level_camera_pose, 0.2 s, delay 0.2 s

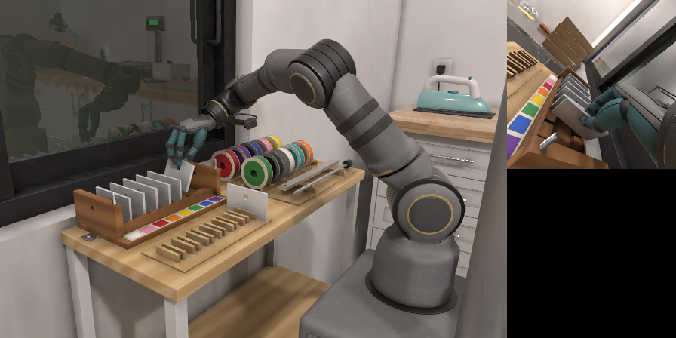R -149 249 839, -30 92 -24, -72 -39 -57, 1, tips 13 31 104, 17 44 106, 3 45 105. Base. Camera 322, 1 30 95, 100 -2 0
R463562460470592476428461443001t500500500i500500500m500500500 B500500500

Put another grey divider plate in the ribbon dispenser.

R463565459471591471425459448000t501513495i500491497m501496498
